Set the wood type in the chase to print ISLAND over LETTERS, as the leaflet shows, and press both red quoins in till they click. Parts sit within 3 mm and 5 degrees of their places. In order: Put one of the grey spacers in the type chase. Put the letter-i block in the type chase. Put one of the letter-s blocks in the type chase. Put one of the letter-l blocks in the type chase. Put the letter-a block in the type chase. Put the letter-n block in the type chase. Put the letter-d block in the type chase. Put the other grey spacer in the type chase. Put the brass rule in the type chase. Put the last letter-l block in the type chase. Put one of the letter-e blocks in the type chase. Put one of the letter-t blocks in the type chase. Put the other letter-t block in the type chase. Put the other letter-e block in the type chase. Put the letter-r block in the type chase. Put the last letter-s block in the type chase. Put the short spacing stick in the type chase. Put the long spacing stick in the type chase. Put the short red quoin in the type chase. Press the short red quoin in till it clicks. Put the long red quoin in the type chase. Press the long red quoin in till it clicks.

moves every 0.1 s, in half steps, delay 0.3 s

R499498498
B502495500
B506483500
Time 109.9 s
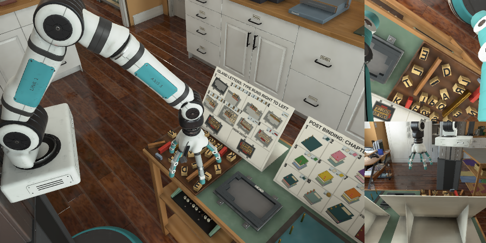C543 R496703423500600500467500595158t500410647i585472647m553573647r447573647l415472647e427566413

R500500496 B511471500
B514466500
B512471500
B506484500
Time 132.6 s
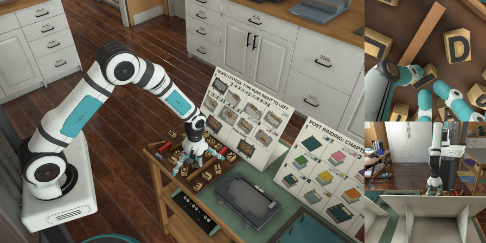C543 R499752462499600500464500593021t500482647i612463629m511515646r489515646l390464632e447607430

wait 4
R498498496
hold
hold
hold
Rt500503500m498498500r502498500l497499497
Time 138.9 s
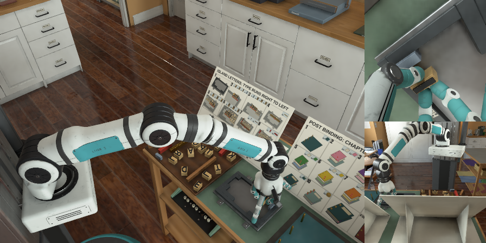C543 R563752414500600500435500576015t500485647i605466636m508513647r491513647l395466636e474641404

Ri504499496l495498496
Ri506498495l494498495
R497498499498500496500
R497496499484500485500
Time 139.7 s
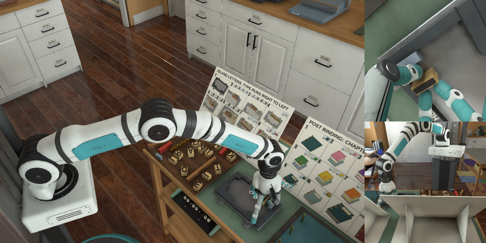C543 R563751414507599492435511575023t500481647i611464631m511516647r489516647l391465633e472638406

R508500490486500489500
R512500483l498499498
R510500484499500498500
R507500486i501500499
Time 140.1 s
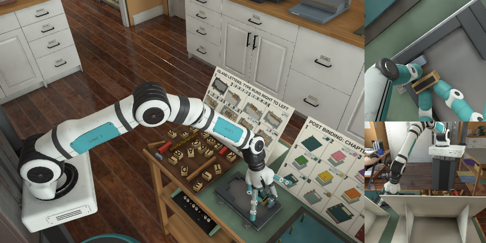C543 R564750413526592470440540569023t500480647i612464630m511516647r489516647l391465633e469630413

R504500489l496499496
Rr499500501
hold
Rr498500501l498499498
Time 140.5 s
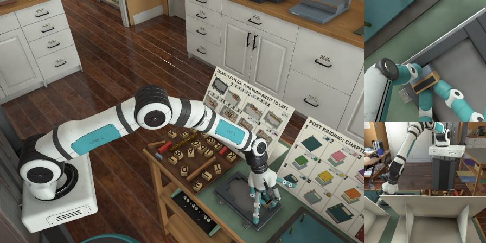C543 R566751411527591469440541569023t500480647i612464629m511516647r489516646l392465633e469632413

R499498498
hold
Rl496499496
hold
hold
Rr498500500
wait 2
R497496499t500498500m502502500r496503501
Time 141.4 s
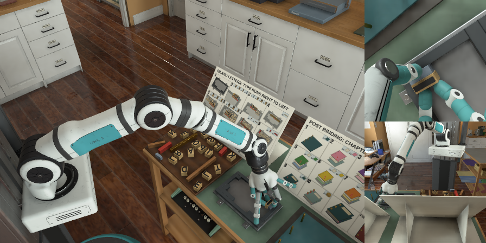C543 R566751410527591469440541569023t500480647i613464629m511516647r489516647l391465633e470632412

R495492502t500495500m503504500r494506501
R495476504r494506501
R494460505r495506500
R491462513504506498500r498502500
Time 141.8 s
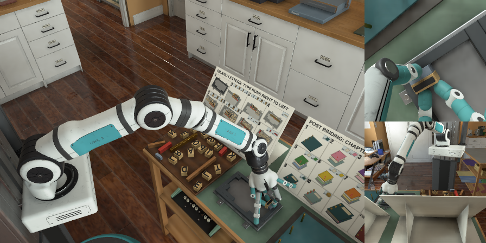C543 R566751410527591469440541569024t500480647i613464629m512516647r488516646l391465633e469632412

R483476525506514499500r502499500
R472484545511524500500
R463488565516532497500
R450490584520544495500
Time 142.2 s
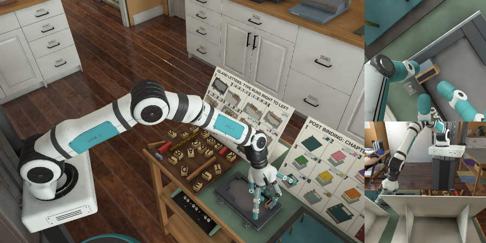C543 R565744412527591470442541570035t500475647i613464629m514520647r483522647l391465633e467627413

R440492600524552496500
R437492609525556497500
R436494610523558498500
R436498610522558501500
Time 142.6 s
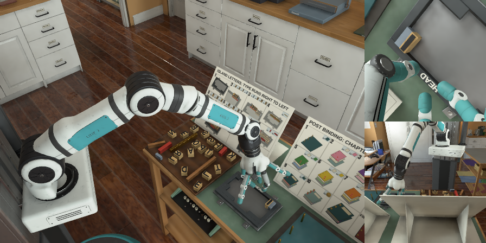C543 R559742423523594473457534584034t500475647i613464629m514520647r485520647l391465633e464623418

R437498609523558503500
R439500609521560504500
R437502608520560504500
R437504608518558505500
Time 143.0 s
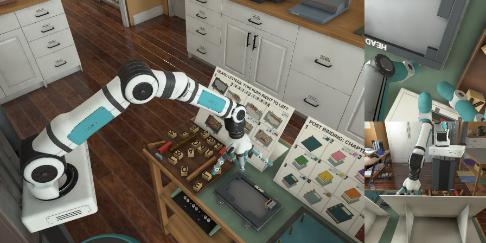C543 R543741451515597483504517598034t500475647i613464629m514520647r485520647l391465633e459620427

R438504607517558508500
R447508592514550507500
R458510572511540506500
R469510549509528505500
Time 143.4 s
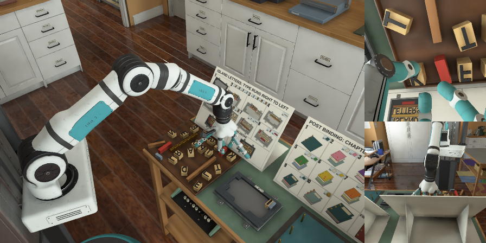C543 R529742475507599492547504588034t500475647i613464629m514520647r485520647l391465633e454621436

R481510531506518504500
R491508513
R496502502503502501500
hold
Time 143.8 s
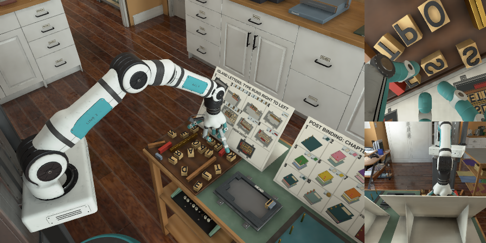C543 R520745493501600499572500570034t500475647i613464629m514520647r485520647l391465633e452624443

hold
hold
R499510498499500498500
R502522499
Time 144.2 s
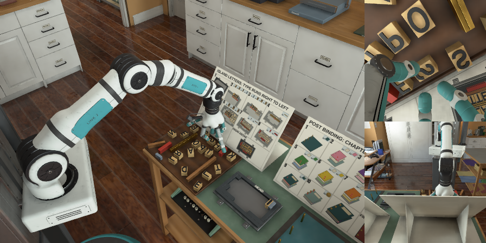C543 R518746495500600500575500567034t500475647i613464629m514520647r485520647l391465633e452625443

R500524500
R499520498
R498516496
R498510496
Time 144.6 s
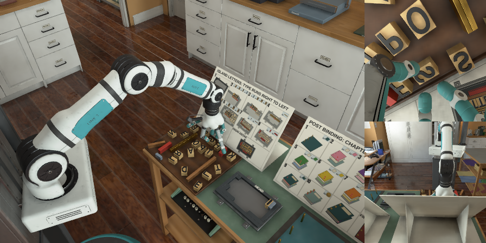C543 R519748495500600500575500567034t500475647i613464629m514520647r485520647l391465633e452626444

hold
hold
hold
Rt500504500m498496500r503497500l496498496
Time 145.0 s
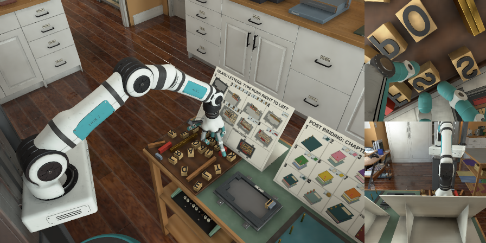C543 R519752495500600500575500567034t500475647i613464629m514520647r485520647l391465633e453629445

Rt500505500m497495500r504495500
Rt500505500m497495500
Rt500505500m496495500r504495500
Rt500501499m499499499r502497499
Rt500503498i498500502m498497498r502497498l498500498
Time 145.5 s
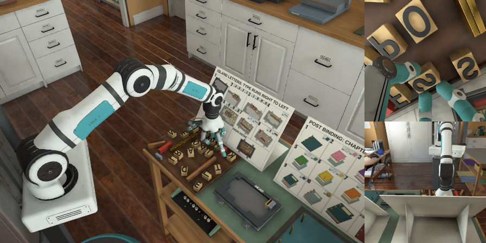C543 R519753495500600500575500567028t500478647i613464629m513517647r487518647l391464632e453629445

R499494498i495501504l499500500
R499486498r500498499l500501500
R499474498i496501503m499498499l501500500
R498460496i497501503l503501502
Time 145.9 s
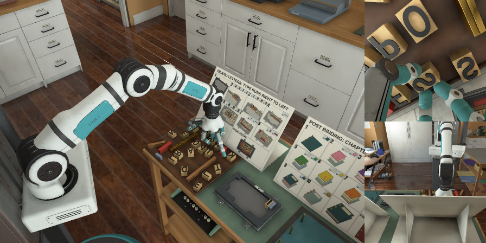C543 R519753495500600500575500567023t500479647i613464629m511516647r489515647l390464632e453629445

R502456490500504500500l504501503
R510466478500512500500
R521478458500524500500i500500499m500497499
R531484438501536502500
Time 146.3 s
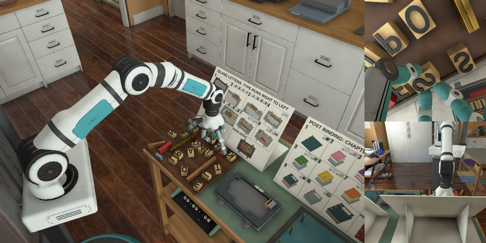C543 R519748495501600500575500567023t500479647i608465634m511515647r489515647l392465633e452626444

R545486414501548502500i500500499
R556488391500562500500i499500501
R563490377500570500500
R564490375500572500500
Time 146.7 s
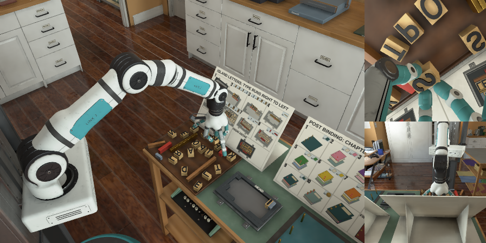C543 R523742487500600500585500553023t500479647i606466635m511515647r489515647l395466635e453622439

R565492376499572498500
R565496376497570499500
R565498376500570500500
R564502375500572500500
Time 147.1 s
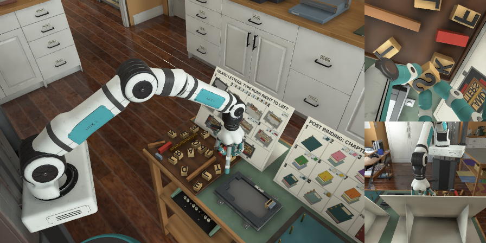C543 R537740461500600501600500505023t500479647i605465635m511515647r489515647l395466635e459620427

R560502385499566498500
R550506405499554498500
R536508429499540498500
R523512453500528500500
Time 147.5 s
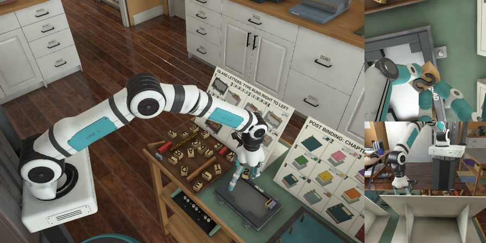C543 R551740434500600500588501452023t500479647i605466636m511515647r489515647l395466635e466625414

R512510473500516500500
R504504489
hold
hold
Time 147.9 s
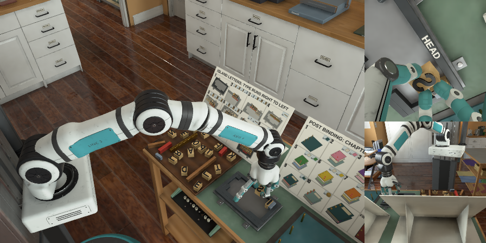C543 R560743418500600500567501426023t500479647i605466636m511515647r489515647l395466635e471632406

hold
hold
R499512498499502498500
R499528498
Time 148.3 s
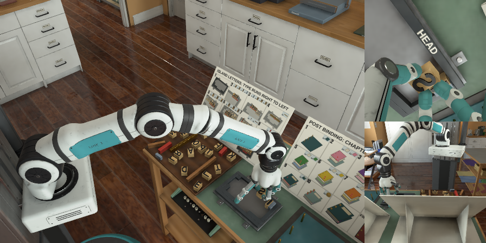C543 R561743417500600500565500424023t500479647i605466636m511515647r489515647l395466635e471633405

R499530498500502500500
R500522500
R500514500
R498510501
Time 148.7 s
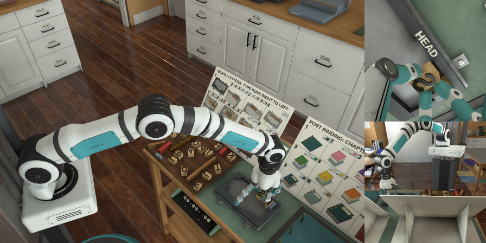C543 R561746417501600500565500424023t500479647i605466636m511515647r489515647l395466635e472635405

hold
hold
hold
hold
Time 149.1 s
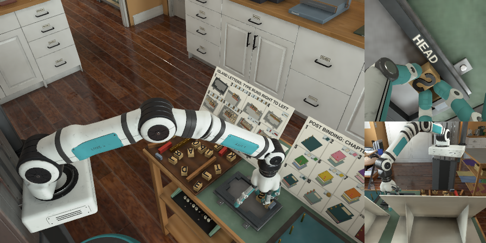C543 R561751417500600500564500423023t500479647i605466636m511515647r489515647l395466635e473638405

Rt500503499m500498499r499498499
Rt500501500m500499500r500499500
Rt500499500m500501500r500501500
Rm501501500r500501500
Rt500499500r499501500
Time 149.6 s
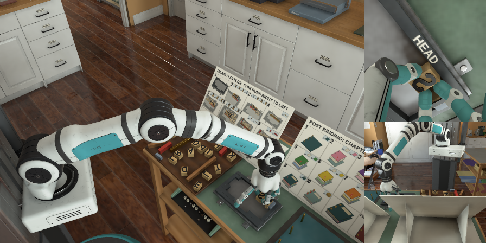C543 R561751417500600500564500424023t500479647i605466636m511515647r489515647l395466635e473638406

Rt500499500m501501500r499501500
Rt500497500m502503500r498503500
Rt500496500i502500499m503504500r497504500l498499499
Rt500498500i505499496l495498496
Ri505499496r498502500
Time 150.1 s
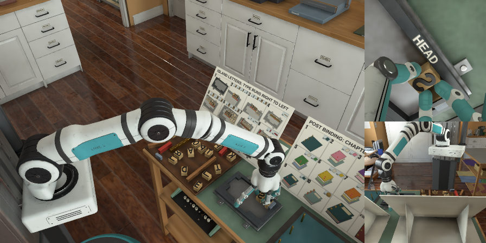C543 R561751417500600500564500424026t500478647i605466636m512516647r488517647l395466635e473638406

R499498498497500499500t500501499i503499497l497499497
R497496499487498491500i502499498m501502500
R496494502478498481500i502499498r499502500
R495490502473498475500
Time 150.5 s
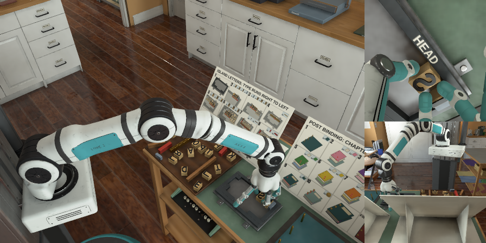C543 R561751417500600500564500424033t500475647i608465634m514519647r486519647l392465633e472638406

R496490502471498476500r500501500
R503492497482500484500i504499496m500499500r500499500l496499496
R509496487492500493500
R511500482497500497500
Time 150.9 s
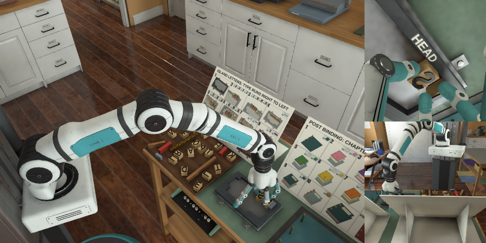C543 R561750417512598486564481425034t500475646i608465633m515521647r485521647l392465633e470631410

R510500484i502499498
R508498488
R505496491
Ri504499496
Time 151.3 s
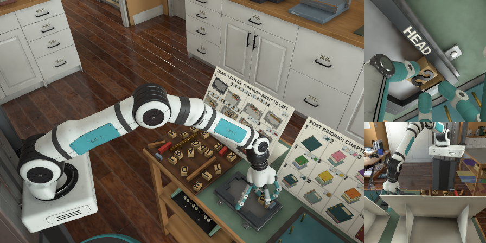C543 R563749415520595478562470428034t500475646i608465633m515520647r485520647l392465633e469630412

hold
Ri503499498
hold
Rt500501500i504499496m499499500r501499500l495498496
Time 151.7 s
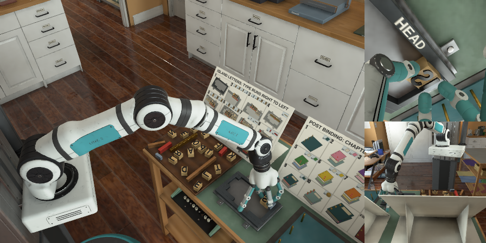C543 R565749413520595477562470428034t500475646i608465633m515520647r485520647l392465633e469631411

R496496502t500503499i502499498m498498499r502498499l496499496
R495492502t500506498i497501503m496496498r504496498l500500499
R493480503t500500501i501500499m499500500r501500500l498499498
R493468503t500498501m501501501r499501501
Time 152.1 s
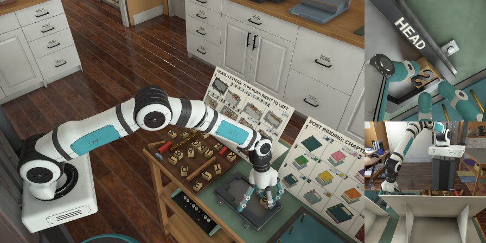C543 R565749413520595477562470428033t500475646i610464631m515520647r485520647l391465633e469631411

R486468508504508498500
R475476513506518499500i504499496
R458484523511532500500i504499496
R439488534516546497500
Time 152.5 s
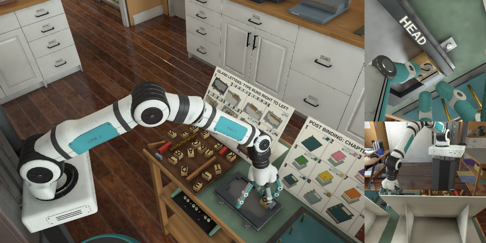C543 R563744414520595477562470427030t500477647i609465632m513518646r487518646l387463629e468628411

R419490545520560495500
R404492554523572498500
R397496558522578501500
R397500558521578504500
